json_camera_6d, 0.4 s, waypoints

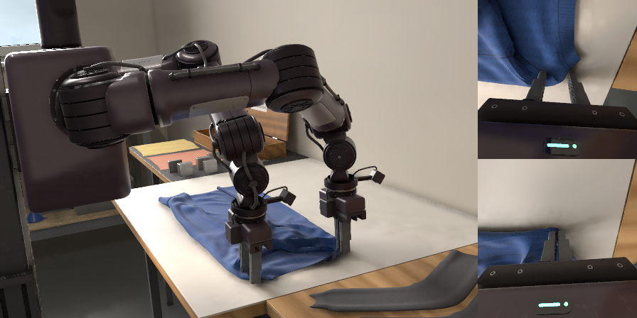R 226 189 1195, 8 97 23, 38 18 -91, 3. L 23 225 1102, 2 94 34, 39 31 -87, 36. Base. Camera 1307, -8 -97 -22
{"right": {"position": [0.226, 0.189, 1.195], "rotation": [0.923, -0.156, 0.352, 0.377, 0.181, -0.908], "gripper": 0.003}, "left": {"position": [0.023, 0.225, 1.102], "rotation": [0.922, -0.152, 0.356, 0.387, 0.308, -0.869], "gripper": 0.036}, "base": [0.000, 0.000, 0.000]}

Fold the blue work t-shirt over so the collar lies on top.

{"right": {"position": [0.226, 0.190, 1.195], "rotation": [0.923, -0.156, 0.352, 0.377, 0.181, -0.908], "gripper": 0.005}, "left": {"position": [0.024, 0.229, 1.102], "rotation": [0.922, -0.153, 0.356, 0.386, 0.308, -0.869], "gripper": 0.033}, "base": [0.000, 0.000, -0.001]}
